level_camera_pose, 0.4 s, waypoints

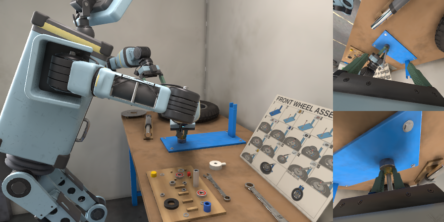R 67 401 1108, 1 79 62, -100 1 0, 23. L -56 192 1245, 36 86 -37, 72 0 70, 110. Base. Camera 449, 0 25 97, 100 2 0
R517600527501579562400501500023 L486548561536586463572500570110 B500500500

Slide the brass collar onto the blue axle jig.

R517600527500579561400500500034
